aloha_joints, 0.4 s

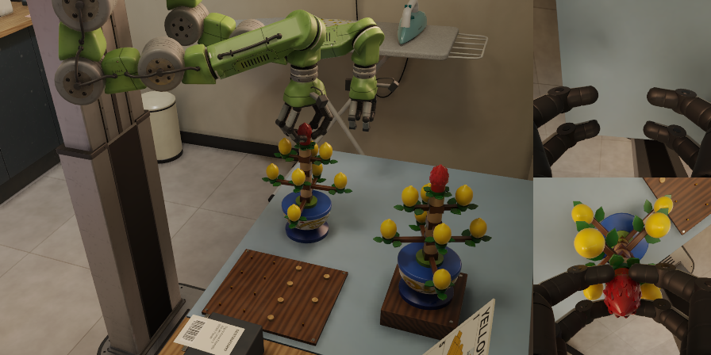R joints -27 -14 96 23 130 134 -73, 469 -2 268, 0 0 -100, -64 -77 0, 12, tips 18 -14 131, 18 14 131, -18 15 131, -18 -14 131. L joints 11 -5 67 38 137 123 -139, 532 287 170, 0 0 -100, 8 -100 0, 42, tips 18 29 131, 18 -29 131, -18 -29 131, -18 29 131. Torso joints 837. Base. Camera 887 -1132 899, -36 77 -52, 92 39 -5
[0.196, -0.085, 1.163, 0.660, 2.393, 2.155, -2.432, 0.33, 0.018, 0.029, 0.131, 0.018, -0.029, 0.131, -0.018, -0.029, 0.131, -0.018, 0.029, 0.131, -0.466, -0.247, 1.684, 0.406, 2.274, 2.339, -1.276, 0.09, 0.018, -0.014, 0.131, 0.018, 0.014, 0.131, -0.018, 0.015, 0.131, -0.018, -0.014, 0.131, 0.837, 0.000, 0.000, 0.000]

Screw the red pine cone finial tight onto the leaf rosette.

[0.196, -0.083, 1.162, 0.659, 2.394, 2.154, -2.432, 0.33, 0.018, 0.028, 0.131, 0.018, -0.029, 0.131, -0.018, -0.029, 0.131, -0.018, 0.029, 0.131, -0.464, -0.241, 1.582, 0.539, 2.229, 2.406, -0.759, 0.00, 0.018, -0.007, 0.125, 0.018, -0.001, 0.122, -0.018, 0.000, 0.122, -0.018, 0.001, 0.122, 0.837, 0.000, 0.000, 0.000]
